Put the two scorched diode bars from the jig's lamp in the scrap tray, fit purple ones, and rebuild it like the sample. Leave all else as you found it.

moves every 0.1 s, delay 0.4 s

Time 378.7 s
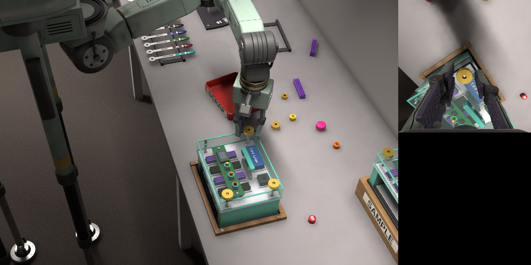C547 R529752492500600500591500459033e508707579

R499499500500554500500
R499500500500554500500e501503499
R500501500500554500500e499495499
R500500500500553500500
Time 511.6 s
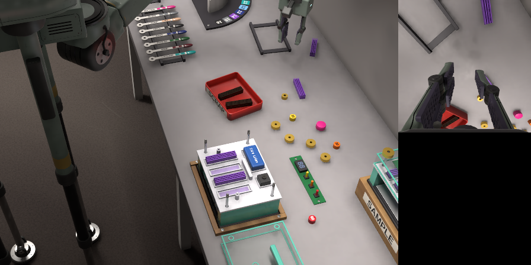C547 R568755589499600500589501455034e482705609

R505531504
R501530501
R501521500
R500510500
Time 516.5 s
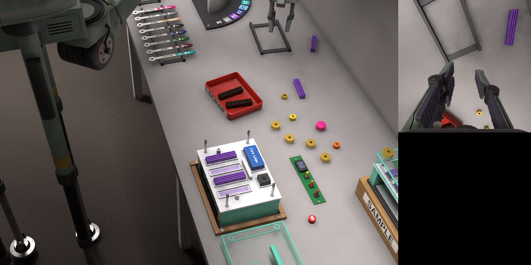C547 R557755601501600501597499476034e469704617

hold
hold
R500500500 B504500500
B516501499
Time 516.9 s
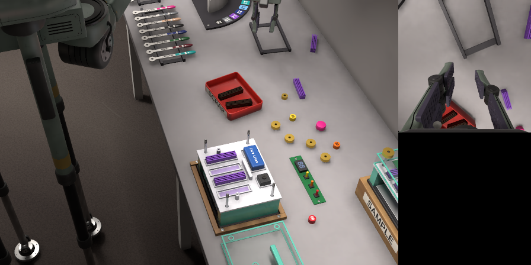C547 R548755601500600500597500476034e460704621

B530501498
B538502498
B534501498
B518501499
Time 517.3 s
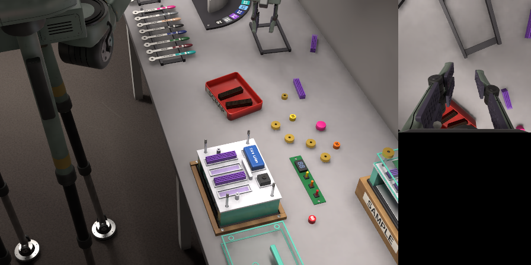C547 R548755601500600500597500476034e461704621

hold
hold
hold
hold
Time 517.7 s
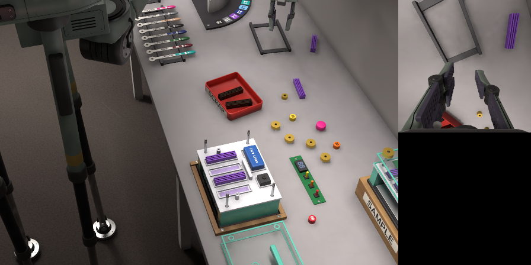C547 R562756604500600500597500476034e474704625

hold
hold
R506500500
R513500501500499500500
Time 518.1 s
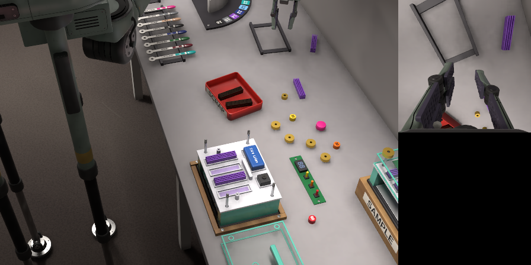C547 R562755604500600500597500476034e475704625

R524500502
R534500502500498499500
R540501502
R539502502501498498500
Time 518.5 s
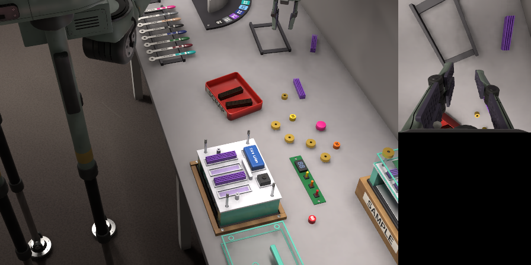C547 R563755604500600500597500476034e476704625

R531507502
R519514501
R509523501
R503529500
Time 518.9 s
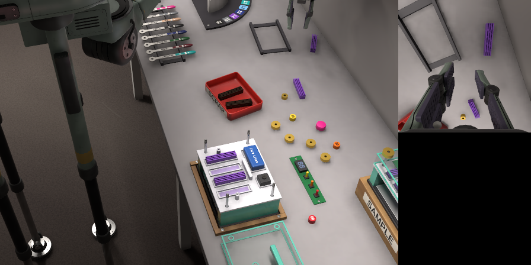C547 R576755605500600499598500478034e488705620

R500526500
R500517500
R500507500
hold
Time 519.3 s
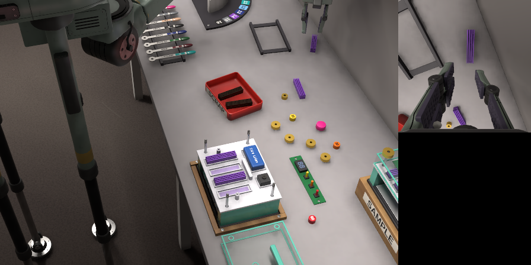C547 R586761606501600500598499479034e496708615

hold
R500500500
R501501500
R505505501
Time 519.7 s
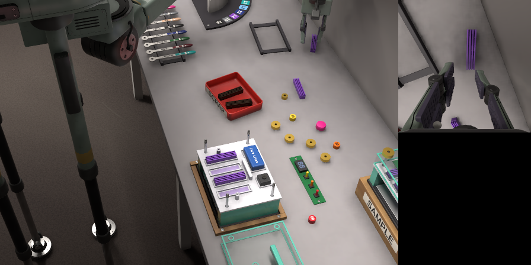C547 R586769606502600500598498479034e495712616

R510509502
R509516502
R505520502
R501518501
R500511500
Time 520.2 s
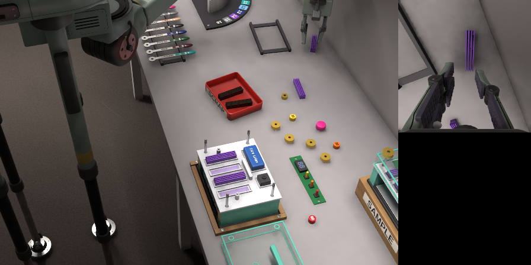C547 R587770606502600500598498479034e496712616

R500504500
hold
hold
R500500500500501500478
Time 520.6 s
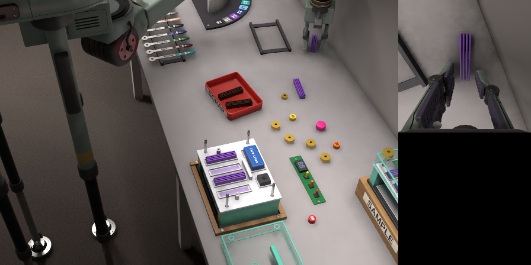C547 R589777607502600500598499479034e498716615

hold
R500500500500500500500
hold
hold
hold
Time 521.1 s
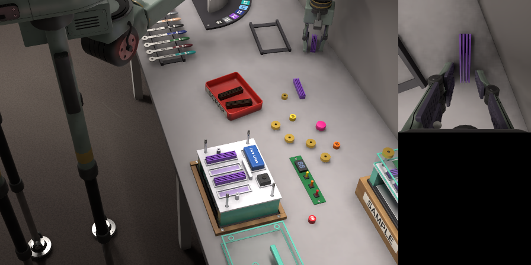C547 R589778607502600500598498478034e498717615

R500500500500500500494
hold
hold
hold
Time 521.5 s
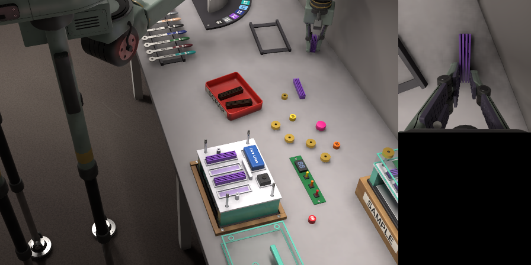C547 R589778607502600500598498478016e498717615

hold
R500493500
R500483500
R500468500
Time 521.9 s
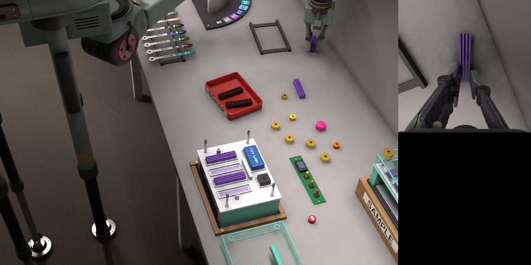C547 R589778607502600500598498478015e498717615

R500456499
R499447498
R497447495500501500500
R491452486500504500500
R485460474500506501500
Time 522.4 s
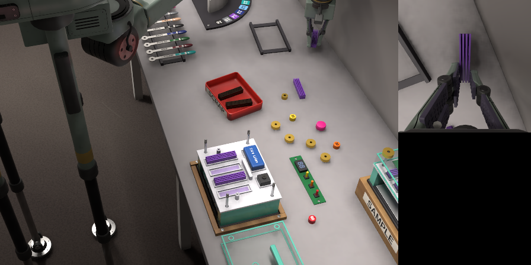C547 R589771607502600500598498478015e498713614

R478475464500508501500
R474487456500510500500
R472497452500511501500
R472500452499511501500
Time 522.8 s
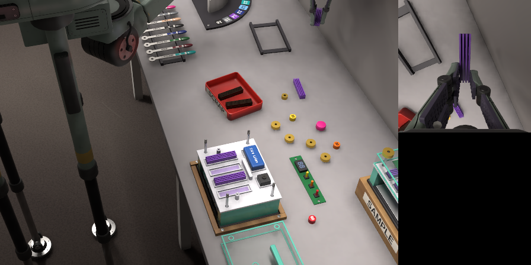C547 R587749604502600500597498476015e497702612

R472501452499510501500
R471501451499511501500
R472500452500511501500
R471501451500511501500
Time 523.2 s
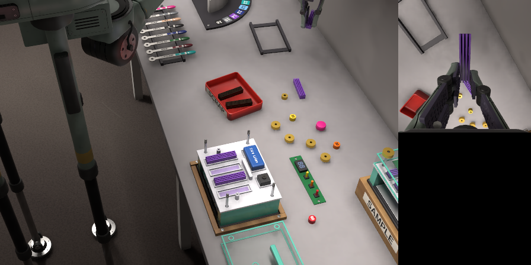C547 R577742586502600501593498463015e492697615

R472500452499510501500
R472500452499511501500
R472500451499511500500
R472501451499511500500
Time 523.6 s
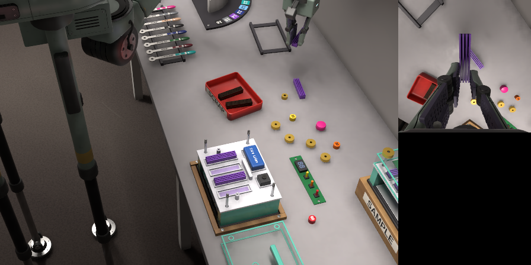C547 R565742565502600501586499448015e490696615

R472500452500511501500
R472500452500511501500
R472500452499511501500
R472500452499511501500
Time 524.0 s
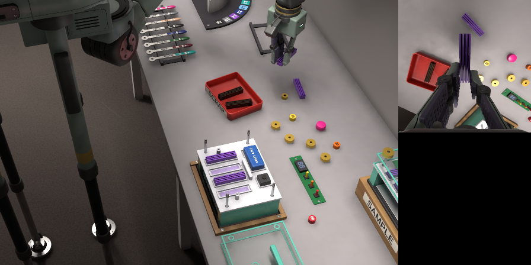C547 R552742545502600501576499436015e493694612

R473500453499510500500
R472500451500511500500e529506470
R472500453500511500500e530508466
R473501453499511501500e526502463
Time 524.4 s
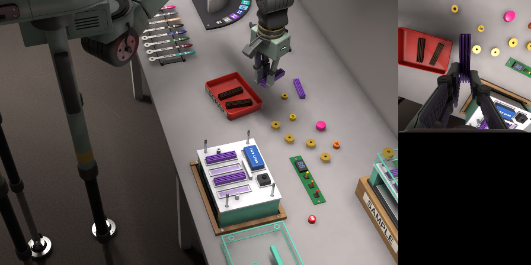C547 R540742524501600501565500424015e501691605

R472500453499510501500
R471500452500510500500
R472500451500511500500e524507451
R474500454499511500500e522512451
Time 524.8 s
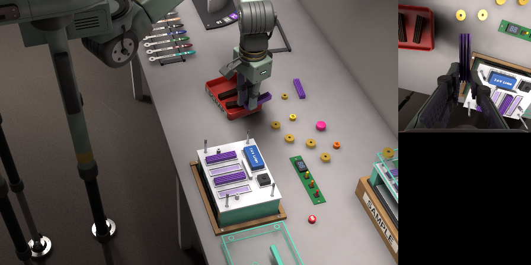C547 R528742503501600501552500414015e512692591

R477502461499509501500e514505458
R482505470500506500500e508500468
R489517482499504500500e506506481
R496527492499502500500
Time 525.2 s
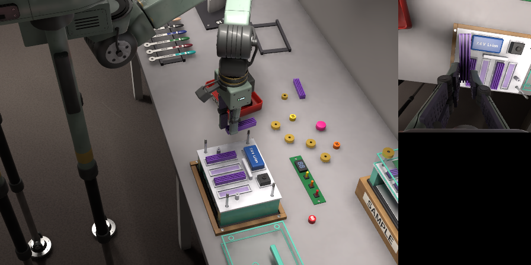C547 R516742483501600501537500407015e521691572

R499527498
R500519500
R500509500
R500503501
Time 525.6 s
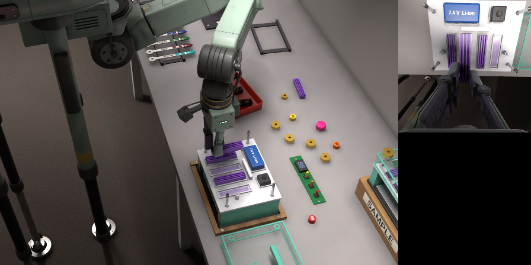C547 R508745469501600501528500404015e526692557

hold
R500500500
hold
hold
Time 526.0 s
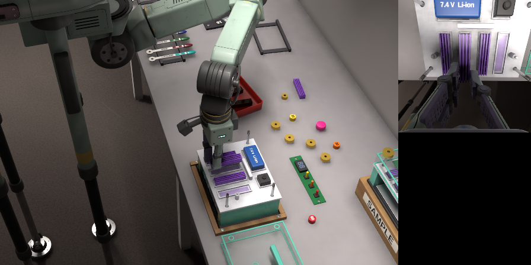C547 R508754469501600500527500404015e527696557

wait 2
R500505500
R500510500
R500513500
R500513500
R500510500
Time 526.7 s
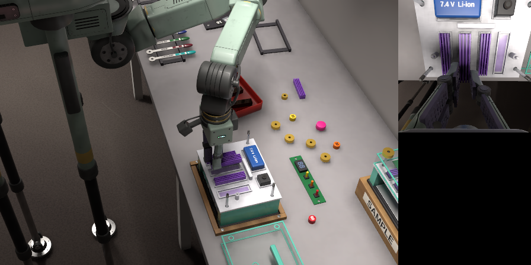C547 R508754469501600500527500404015e527696557

R500506500
R500503500
hold
hold
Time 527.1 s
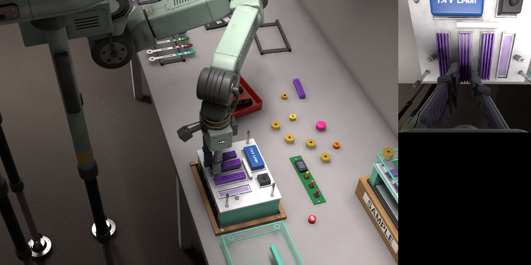C547 R508759469501600500527500404015e528698557

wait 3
R500501500500501500510
R500501500500501500506
hold
hold
R500496500
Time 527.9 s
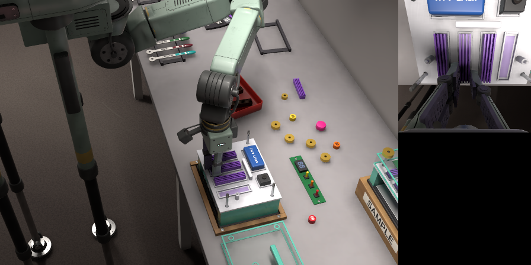C547 R508760469501600500527500404015e528699557

R500489500
R500477500
R501464500
R503464504501498500513
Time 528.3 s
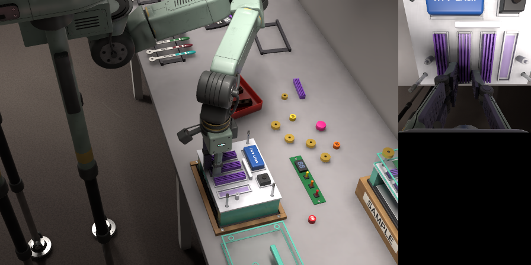C547 R508761469501600500526500404021e528699557

R506473509501496500500
R512485519500491500500
R521494532500486500500
R526499540500483500500
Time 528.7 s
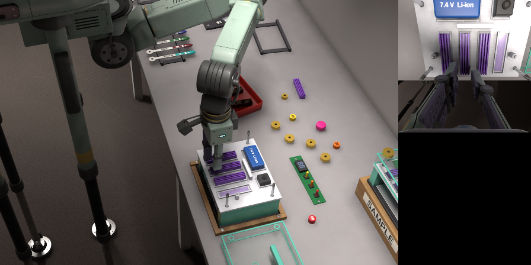C547 R508751469501600500527499404021e527695557

R528500543500482500500
R529500544500481500500
R529500544500481500500
R530500544500480500500
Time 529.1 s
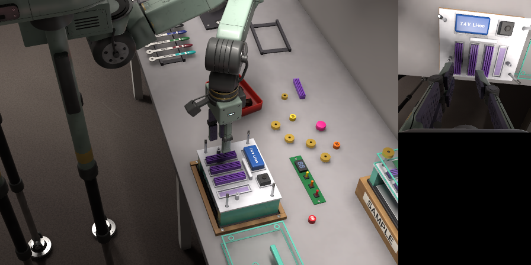C547 R513743477501600500539500408034e524692566

R529500544501480500500
R529500544501480500500
R529500544500481500500
R529501545500481500500
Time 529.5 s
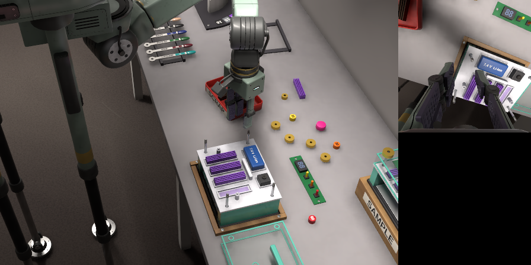C547 R526743496501600500563499422034e517694585

R529501545500480500500
R529500545501480500500
R529499543501481500500
R530500544501481500500
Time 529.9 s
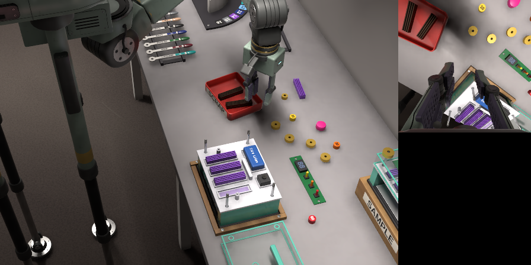C547 R538743515500600500583499444034e508696599

R529500543500481499500
R529502544500481499500
R529505544500481500500
R526515540501482500500
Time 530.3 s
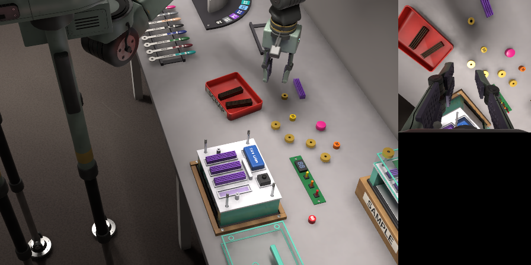C547 R551743534500600500595500470034e500697608

R521530532501486499500
R515542522501490499500
R508547511
R502542503500499499500
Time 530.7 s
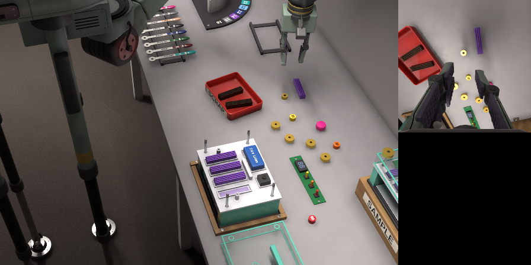C547 R563744553500600499600500499034e496698612

R500531500
R500516499
R500506499500500500500
R500501499
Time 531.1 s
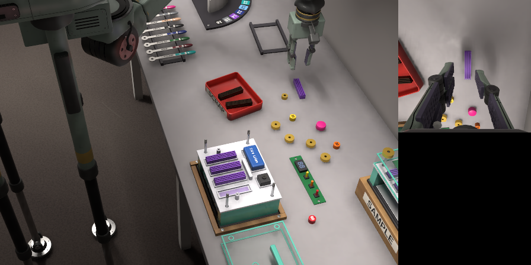C547 R570760564500600500599500514034e496705614

hold
hold
R503506501
R505513503
